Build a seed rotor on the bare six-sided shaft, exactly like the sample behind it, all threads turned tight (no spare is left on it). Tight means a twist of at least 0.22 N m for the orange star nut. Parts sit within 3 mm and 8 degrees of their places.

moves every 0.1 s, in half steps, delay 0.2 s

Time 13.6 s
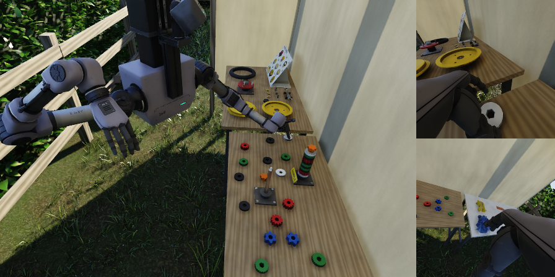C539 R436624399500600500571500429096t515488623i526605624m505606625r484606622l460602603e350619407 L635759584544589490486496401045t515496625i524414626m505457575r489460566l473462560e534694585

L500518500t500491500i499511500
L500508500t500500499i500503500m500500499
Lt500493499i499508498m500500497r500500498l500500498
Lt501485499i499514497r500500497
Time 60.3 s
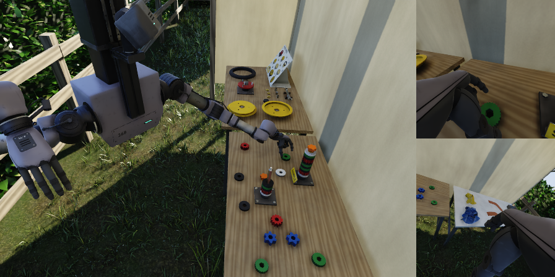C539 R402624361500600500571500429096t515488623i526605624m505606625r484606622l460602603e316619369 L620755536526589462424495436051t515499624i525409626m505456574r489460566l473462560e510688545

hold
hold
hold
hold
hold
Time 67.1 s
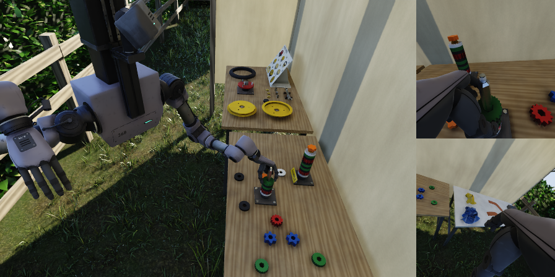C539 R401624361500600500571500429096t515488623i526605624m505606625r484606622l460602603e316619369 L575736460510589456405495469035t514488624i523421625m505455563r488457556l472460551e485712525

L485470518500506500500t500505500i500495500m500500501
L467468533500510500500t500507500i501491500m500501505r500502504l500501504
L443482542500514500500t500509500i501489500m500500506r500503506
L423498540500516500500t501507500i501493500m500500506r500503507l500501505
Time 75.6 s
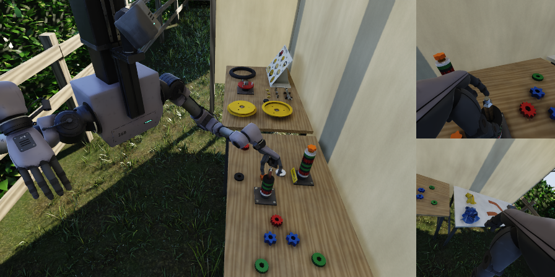C539 R402624361500600500571500429096t515488623i526605624m505606625r484606622l460602603e316619369 L578717458499589455400496494044t515495624i524414626m505456566r488458558l472461552e500702535

L537504413500482500500m500501505r500501505l500501504
L523532405500480500500m500501504r500501504l500501503
L509554406502476500500l500501502
L490576420502472500500
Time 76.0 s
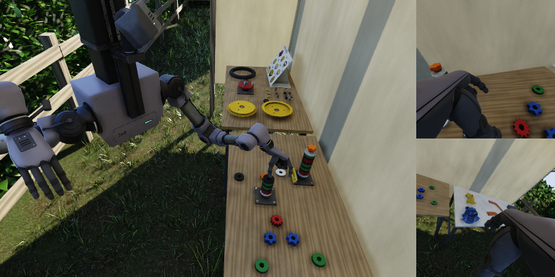C539 R401624361500600500571500429096t515488623i526605624m505606625r484606622l460602603e316618369 L585715444503589454401495484051t515499624i525409626m505457572r489459564l473462558e499708503

L478590435500470498500
L475600453500468498500
L481606465500466500500
L489602474500466500500
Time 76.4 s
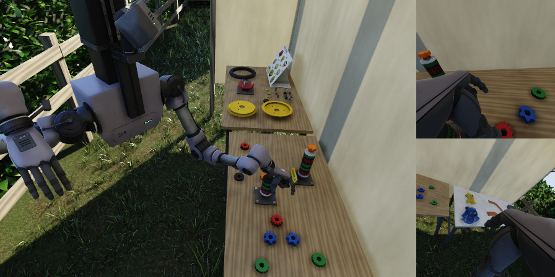C539 R401624361500600500571500429096t515488623i526605624m505606625r484606622l460602603e316618369 L583731428512589456407495465051t515499624i525409626m505457574r489460566l473463559e487710484

L495592480500468498500
L496568488500474498500
L498542492500482500500
L500520498
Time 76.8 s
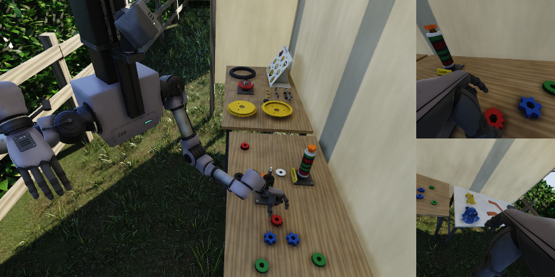C539 R401624361500600500571500429096t515488623i526605624m505606625r484606622l460602603e316618369 L581753423523589461419496442051t515499624i525409626m505457574r489460566l473463559e484709476

hold
hold
hold
L500512500t500498500i500501500
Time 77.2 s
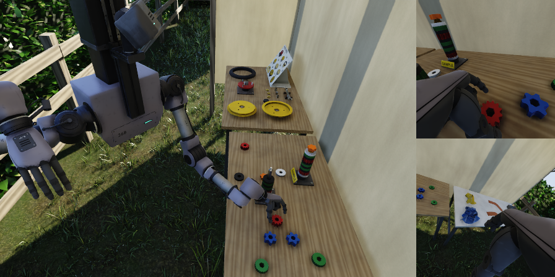C539 R401624361500600500571500429096t515488623i526605624m505606625r484606622l460602603e316619369 L581755422524589462421495439051t515499624i525409626m505457574r489460566l473463559e484708475

L500524500t500495500i499505500
L500532500t500492500i499508500
L500530500t500490500i499510500
L500524500t500489500i499511500
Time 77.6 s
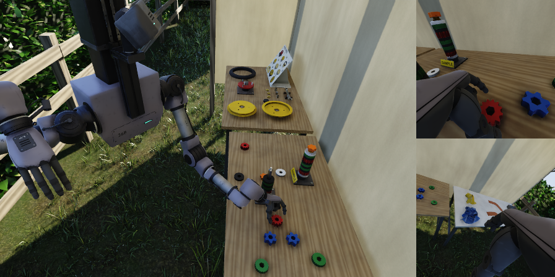C539 R401624361500600500571500429096t515488623i526605624m505606625r484606622l460602603e316619369 L581759422524589462421495439046t515496624i524412626m505457574r489460566l473463559e485708474

L500516502t500490500i499511500
L500508502500498500500t500502500i500504500
Lt500495500i499505499
Lt501487499i499511498m500500497r500500497l500500498
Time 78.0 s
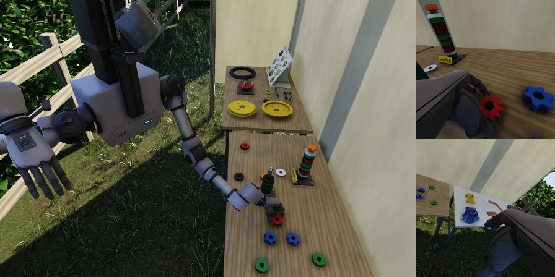C539 R401624361500600500571500429096t515488623i526605624m505606625r484606622l460602603e316619369 L582763422524589462421495439034t515488625i523422626m505457574r489460566l473463559e485708474

L498500500t501480498i499515497
L500490500500502500500i499515497m500500497r500500497l500500497
L500472500500504500500t502480497i499518497m500500497r500500497
L502442504500512500500m500500497l500500498
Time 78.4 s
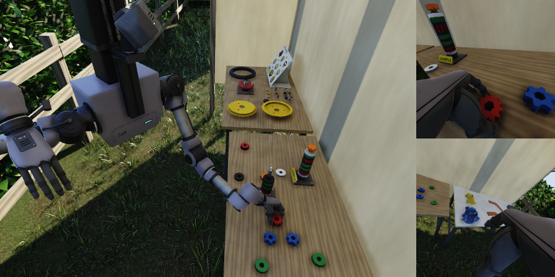C539 R401624361500600500571500429096t515488623i526605624m505606625r484606622l460602603e316619369 L581763423524589462421495439032t514487625i523422625m505457571r489460563l473463557e485708474

L504416508500520500500m500500497r500500497l500500498
L504402516500524500500i498519496m500500497r500499497l500500498
L503394522500526500500
L503392528500528500500m500500497r500499498l500499498
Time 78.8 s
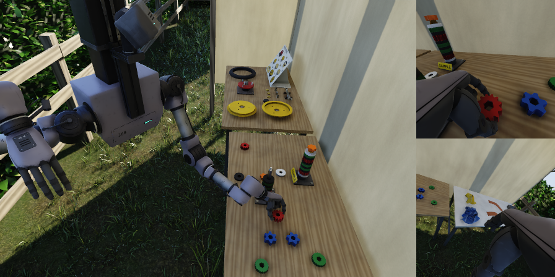C539 R401624361500600500571500429096t515488623i526605624m505606625r484606622l460602603e316619369 L582750424520589460415495447032t513486624i523422626m505457567r489460560l473463555e484710479

L503396532500526500500
L503396538500526500500t504482497m500499498r500499498l500499498
L503402546500526500500
L500410558500526500500
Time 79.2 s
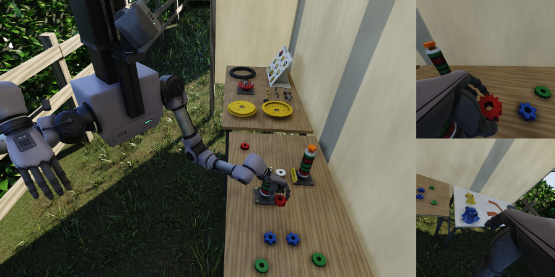C539 R401624361500600500571500429096t515488623i526605624m505606625r484606622l460602603e316619369 L582727430513589456407496464032t513486624i523422626m505457564r488458557l473462552e489710487

L496418574500526500500m500499499r500499500l500499499
L489442588500524502500
L485462596500522502500
L479484589500520500500
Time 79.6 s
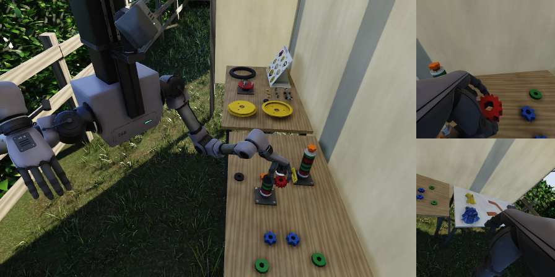C539 R402624361500600500571500429096t515488623i526605624m505606625r484606622l460602603e316619369 L581709443505589455402496482033t514487624i523422626m505455563r488457556l472461551e500707509

L480498575500518500500
L485510546500512502500
L493514520
L498512504
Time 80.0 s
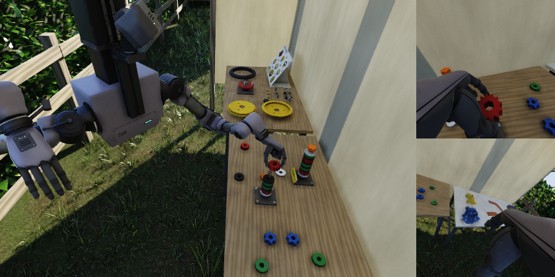C539 R401624361500600500571500429096t515488623i526605624m505606625r484606622l460602603e316619369 L576706460498590456400496496033t514487624i523422626m505455563r488457556l472460551e506693543

hold
L502500502
hold
hold
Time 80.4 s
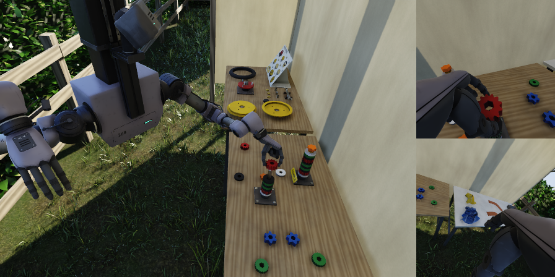C539 R401624361500600500571500429096t515488623i526605624m505606625r484606622l460602603e316619369 L576708461497589455400496497033t514487624i523422626m505455563r488457556l472460551e505692546

L500510498
L500518496500498500500
L498524496
L500528500
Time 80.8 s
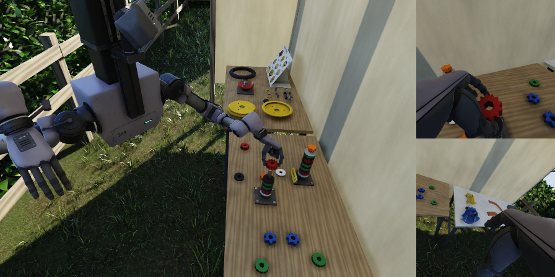C539 R402624361500600500571500429096t515488623i526605624m505606625r484606622l460602603e316619369 L576709461497589455400496497033t514487624i523422626m505455563r488457556l472460551e504694544

L500538502
L500546500
L500560500
L500562500
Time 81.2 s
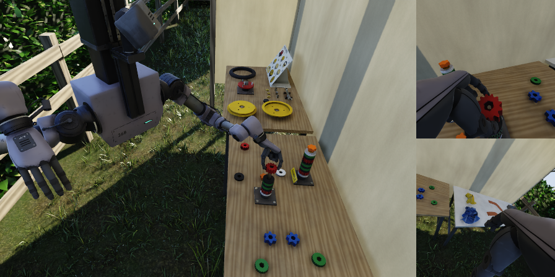C539 R401624361500600500571500429096t515488623i526605624m505606625r484606622l460602603e316619369 L576716461498589455400496496033t515487624i523422626m505455563r488457556l472460551e500698541

L500548500
L500524500
L500510500
hold
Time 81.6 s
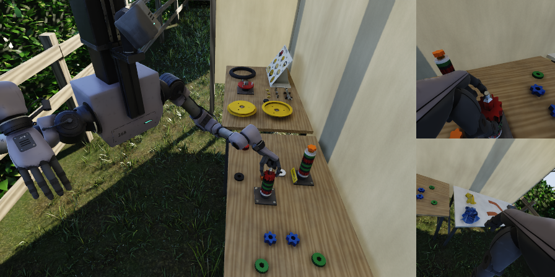C539 R401624361500600500571500429096t515488623i526605624m505606625r484606622l460602603e316619369 L576728461498589455400495496033t515487624i523422626m505455563r488457556l472460551e495703538

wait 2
Lt501490499i499509499
L502500500t500501500i500501500
Li500499500
L500496500
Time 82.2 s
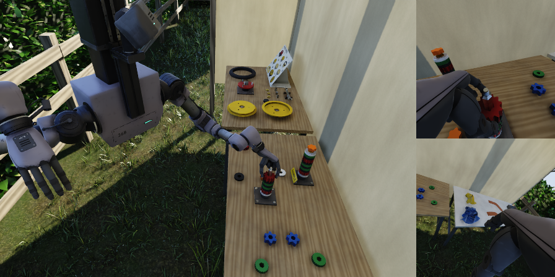C539 R401624361500600500571500429096t515488623i526605624m505606625r484606622l460602603e316619369 L576728461498589455400496496034t514487624i523422626m505455563r488457556l472460551e494703538

L500488502t501500500i500499500
L500484506t500501500i500499500
L499492526500496500500t500505500i500495500m500500501
L491506546500492500500t500508500i501492500m500501505r500502504l500501504
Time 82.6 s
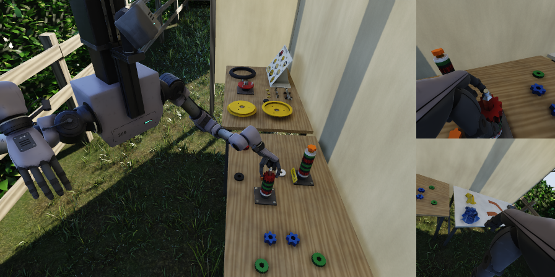C539 R401624361500600500571500429096t515488623i526605624m505606625r484606622l460602603e316619369 L576726461498589455400496496036t515489624i523420626m505455563r488457556l472460551e495702540

L468528561500490500500t500509500i501490500m500502507r500503506l500501505
L446548566500488500500m500502508r500503507l500500506
L428562560500488500500m500500506r500501506l500501505
L420566552500488502500m500499504
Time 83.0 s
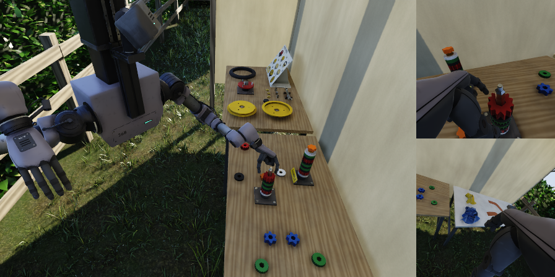C539 R402624361500600500571500429096t515488623i526605624m505606625r484606622l460602603e316619369 L570731473501589455401496489050t514498624i524410626m505457570r489460562l473461556e492694555

L420568550498488502500t501500500
L426568554498488500500r500500501
L434564560500490500500m500500501l500500501
L444560560500492500500
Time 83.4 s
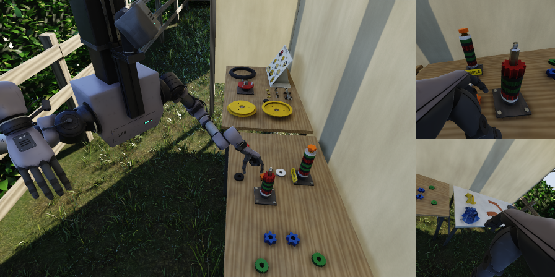C539 R401624361500600500571500429096t515488623i526605624m505606625r484606622l460602603e316619369 L555743483505589455402495481052t515499624i525409626m505456573r489460565l473462559e475693564

L463544549
L477528531500498500500
L492512514
hold
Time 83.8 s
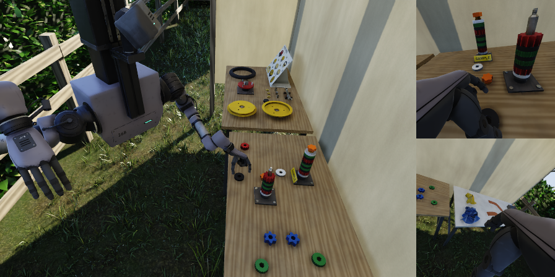C539 R401624361500600500571500429096t515488623i526605624m505606625r484606622l460602603e316619369 L545754494507589455403496476051t515499624i525409626m505456574r489460566l473462560e465689570

hold
hold
L500514498t500496500i500503500
L500528498t500493500i500507500
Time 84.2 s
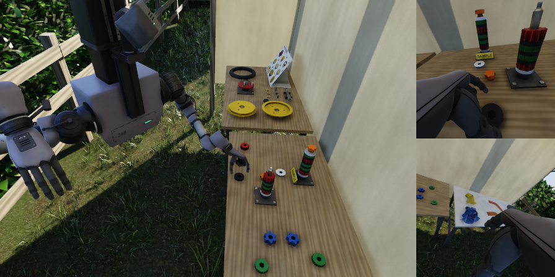C539 R401624361500600500571500429096t515488623i526605624m505606625r484606622l460602603e316619369 L545755495507589455403496476051t515499624i525409626m505456574r489460566l473462560e465689570

L498538498t500490500i499510500
L500538500t500489500i499511500
L500530500t500489500i499511500
L500518500t500490500i499511500
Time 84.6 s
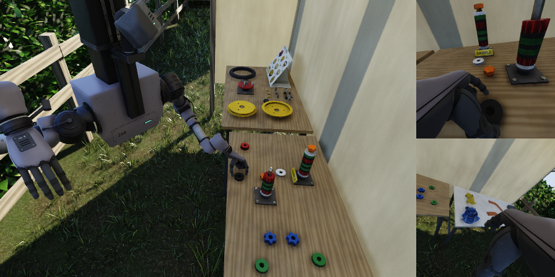C539 R401624361500600500571500429096t515488623i526605624m505606625r484606622l460602603e316619369 L544762494507589455403496476037t515489624i524419626m505456574r489460566l473462560e461694565

Lt500499500i500504500
Lt500492499i499510498m500500497r500500498l500500498
Lt501484498i499516497r500500497
L498502502t501482498i499516497m500500497l500500497
L500490502t501479497i499518496m500500497r500500497
